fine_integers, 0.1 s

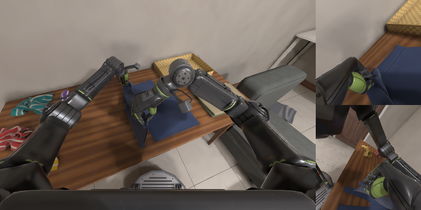R 316 57 975, -7 12 -99, -21 97 13, 0, tips 12 33 124, 22 47 125, 3 50 126, -13 48 122, -28 49 109. L 676 205 851, 0 0 -100, -98 -18 0, 0, tips 16 -32 124, 21 -46 124, 4 -43 123, -12 -47 122, -28 -49 109. Base. Head 0 52. Camera 98 1 1351, 62 0 -79, 0 -100 0
31634,5697,97524,3334,-30625,-1956,8,1219,3350,12360,2156,4734,12466,308,4980,12608,-1276,4759,12186,-2808,4908,10927,67561,20467,85105,-24089,20102,10,0,1621,-3224,12371,2092,-4592,12415,383,-4288,12304,-1244,-4702,12193,-2797,-4925,10924,0,0,0,0,9061

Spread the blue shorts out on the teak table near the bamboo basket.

31636,5800,97534,3330,-30629,-1946,52,2132,7710,9948,1719,2314,11057,570,3438,11724,-1247,4761,12162,-2794,4985,10926,67558,20560,85071,-24102,20108,-3,0,2115,-7498,10057,1760,-2343,11086,587,-3455,11774,-1248,-4713,12200,-2785,-4952,10922,2075,-5137,0,19,9049
